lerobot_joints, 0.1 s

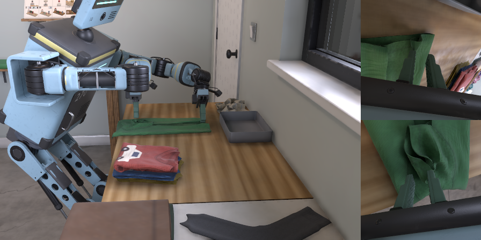R joints 119 -12 -97 103 -89 98 -80, 299 87 53, 6 -24 -97, 26 -93 25, 23. L joints 96 39 -69 88 -86 61 -125, 601 115 47, 16 -62 -76, 21 -73 64, 19. Torso joints 364. Base. Camera 810 -1329 602, -20 91 -36, 98 21 0
{"right_j1.pos": 119.5, "right_j2.pos": -12.4, "right_j3.pos": -96.6, "right_j4.pos": 102.8, "right_j5.pos": -89.0, "right_j6.pos": 98.1, "right_j7.pos": -80.1, "right_grip.pos": 21, "left_j1.pos": 95.9, "left_j2.pos": 39.0, "left_j3.pos": -68.7, "left_j4.pos": 87.8, "left_j5.pos": -86.5, "left_j6.pos": 60.6, "left_j7.pos": -124.8, "left_grip.pos": 18, "t1.pos": 364.3, "forward.pos": 0.0, "left.pos": 0.0, "turn_left.pos": 0.0}

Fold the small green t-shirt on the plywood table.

{"right_j1.pos": 120.2, "right_j2.pos": -11.6, "right_j3.pos": -95.1, "right_j4.pos": 103.7, "right_j5.pos": -88.3, "right_j6.pos": 98.3, "right_j7.pos": -80.0, "right_grip.pos": 18, "left_j1.pos": 97.3, "left_j2.pos": 40.7, "left_j3.pos": -68.6, "left_j4.pos": 89.5, "left_j5.pos": -86.3, "left_j6.pos": 62.8, "left_j7.pos": -123.6, "left_grip.pos": 18, "t1.pos": 364.3, "forward.pos": -0.1, "left.pos": 0.1, "turn_left.pos": 0.0}
